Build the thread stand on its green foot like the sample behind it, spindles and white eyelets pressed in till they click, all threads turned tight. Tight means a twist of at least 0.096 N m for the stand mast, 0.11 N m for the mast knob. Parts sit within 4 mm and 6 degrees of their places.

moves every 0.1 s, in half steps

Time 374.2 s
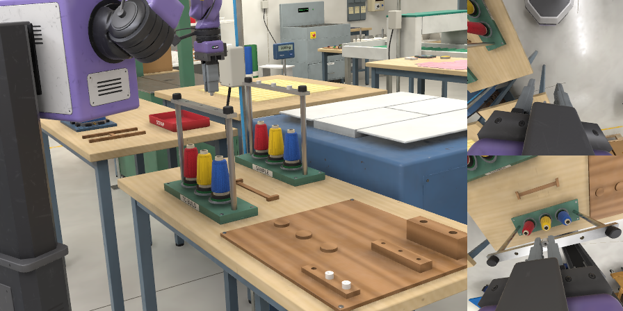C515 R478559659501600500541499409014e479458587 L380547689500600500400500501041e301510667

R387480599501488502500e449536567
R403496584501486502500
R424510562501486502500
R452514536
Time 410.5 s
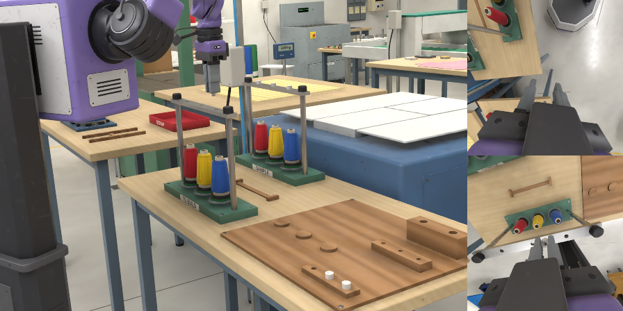C515 R484559645500600500541500409014e482454578 L389554697517598497403516481036e302510669

R611548399500514500500e559502442 L566546539488460463500
R603562393499512498500 L565544535487462465500
R593570386499512498500 L564542531484462464500
R582578382499510498500 L561540525482464465500
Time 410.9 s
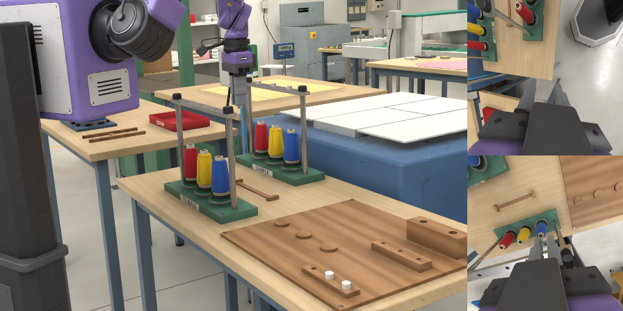C515 R500567631500600500535500406014e490454570 L399560703535594496413531461036e303511670

R571582378500510500500 L562540522482466465500
R560588377500510500500e543520467 L559540516481466467500
R550592374500510500500 L561538512479468468500
R537594372500510500500 L560538508476468468500
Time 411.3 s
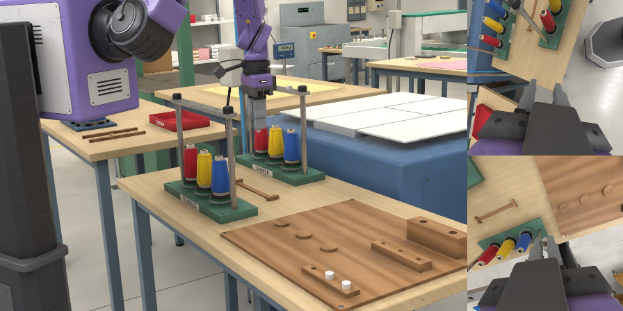C515 R510580613500600501530501405014e497457565 L408566705551586495427539444036e305511672

R529596371500510500500 L559536506476468468500
R516598371499510498500 L557536500476470468500
R508600370497510500500 L556534496475472469500
R499602372499510498500 L556534493473474470500
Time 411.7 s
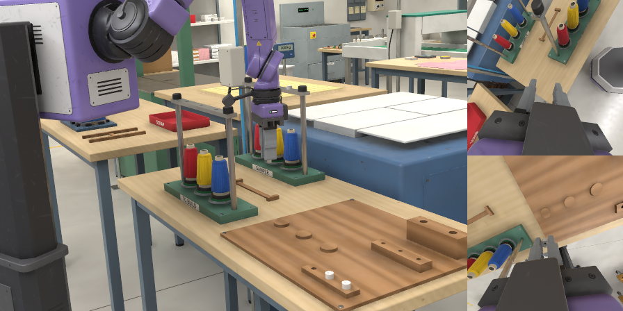C515 R514594594500600500525500403014e502461565 L416571706565576494443542429036e307512674

R493602374500510500500 L555534489472474469500
R486604375500512500500 L555534486470474470500
R481606379500512500500 L553532483470476470500
R477612382500514500500 L553530480472478472500
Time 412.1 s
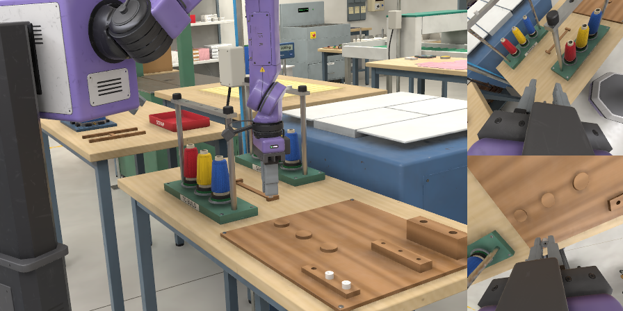C515 R513610576500600500520500402014e507471573 L425576704576564492460538417036e310514676

R475614394499514498500e537632573 L551530477470480473500
R477606415499514498500e532630559 L551530474470480473500
R485590440499512498500e524614542 L551530471470482473500
R489566465e516582526 L549530468469482474500
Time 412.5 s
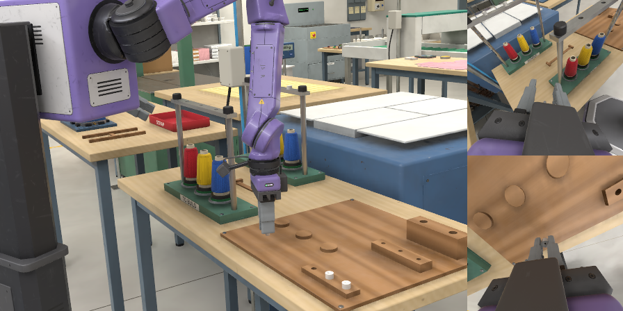C515 R510626562500600500513500401014e513490583 L432581700585551491473529408036e314518679

R495546484e510556512 L549530465469484474500
Re505530506 L547530462467486472500
R499512498 L547528459467486472500
L546526458467488472500
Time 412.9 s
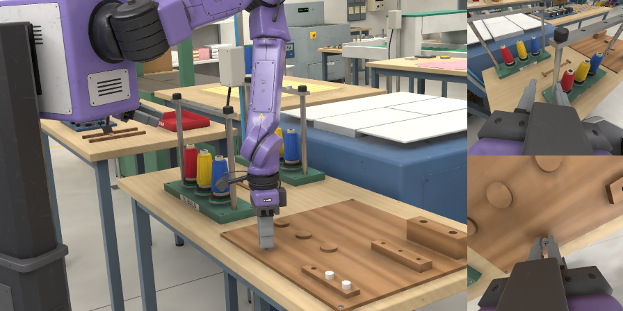C515 R509632560500600500511500401014e514497584 L440585695592538490483517403036e317527679

L544526459469488474500
L538522461471492477500
L532518466478492482500
L521512478486496489500
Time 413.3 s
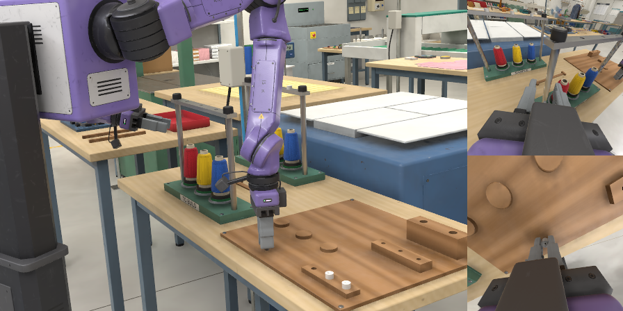C515 R509632559500600500511500401014e514497584 L446589689596525490489504401036e319539677

L510506487
L503502495
hold
hold
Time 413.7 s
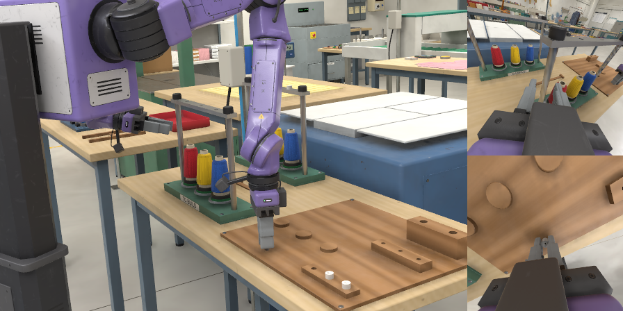C515 R509632559500600500511500401014e514497584 L447590688597522491490501400036e320541676

R500500500500500500515
hold
hold
hold
R500496500
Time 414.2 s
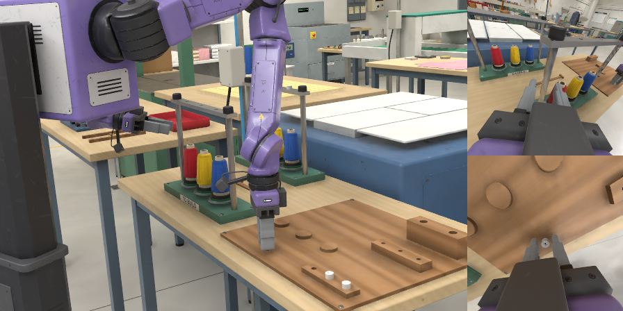C515 R509632559500600500511500401029e514497584 L447590688597522491490501400036e320541676

R498472501
R501440504500498500500
R502404519500494500500
R505380537500490500511
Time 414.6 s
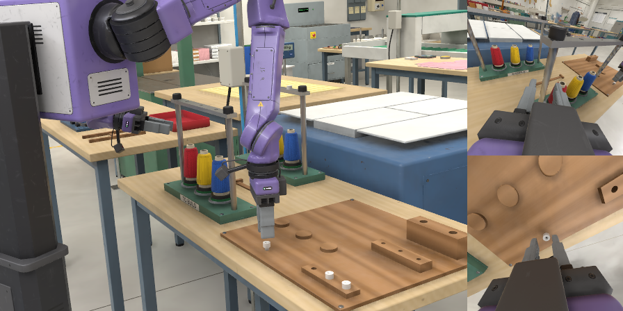C515 R510623561500600500512500401029e513489583 L447590688597522490490501400036e320541676

R505370560500488500500
R507372582500486500500
R507378597500486500500
R507388610500486500500
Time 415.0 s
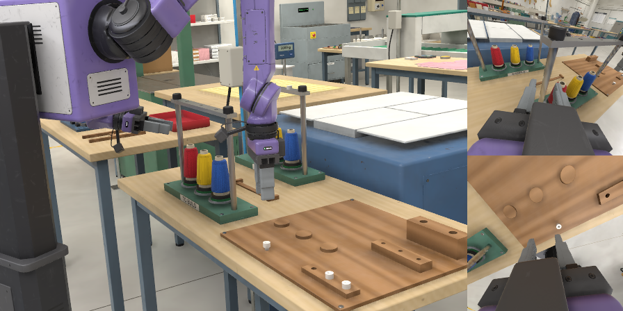C515 R510605572500600500519500402040e505468573 L447590688597522490490501400036e320541676

R503394621500488500500e457424416
R500402627500488500500e467446431
R495408633500490500500e474462452
R492414636500490500500e478476476
